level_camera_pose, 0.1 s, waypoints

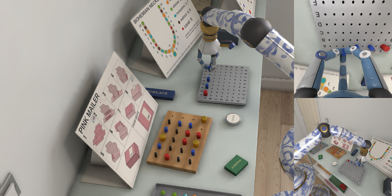R 155 1137 1415, 0 100 1, -69 1 -72, 8, tips 0 -10 146, 12 7 146, -10 6 146. Camera 2017, -7 67 74, 100 10 0
R539784604500600501431501428008t500500500i500500500m500500500

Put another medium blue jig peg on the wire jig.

R539786604500600501431501428000t500510495i487493493m513493492
